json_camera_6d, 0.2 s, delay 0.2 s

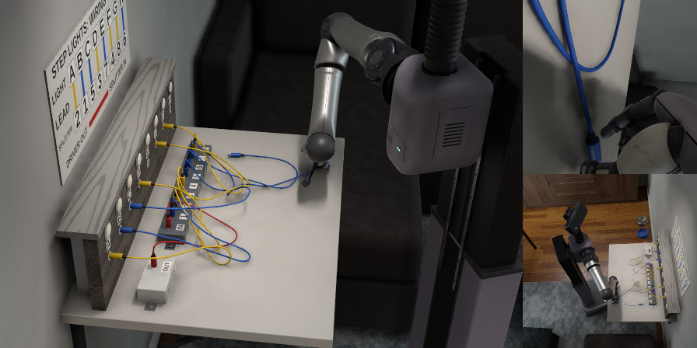R 159 -27 2159, 47 43 77, -57 -52 64, 16, tips 12 19 104, 13 59 105, 5 36 62, -8 34 55. Base. Camera 1213, 2 -82 -57
{"arm": {"position": [0.159, -0.027, 2.159], "rotation": [-0.677, 0.736, -0.005, -0.569, -0.520, 0.636], "gripper": 0.016, "thumb": [0.012, 0.019, 0.104], "index": [0.013, 0.059, 0.105], "middle": [0.005, 0.036, 0.062], "ring": [-0.008, 0.034, 0.055]}, "base": [0.000, 0.000, 0.000]}

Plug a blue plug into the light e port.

{"arm": {"position": [0.159, -0.021, 2.163], "rotation": [-0.679, 0.734, -0.003, -0.566, -0.521, 0.639], "gripper": 0.015, "thumb": [0.012, 0.019, 0.104], "index": [0.013, 0.059, 0.105], "middle": [0.005, 0.037, 0.062], "ring": [-0.008, 0.034, 0.055]}, "base": [0.000, 0.000, 0.000]}
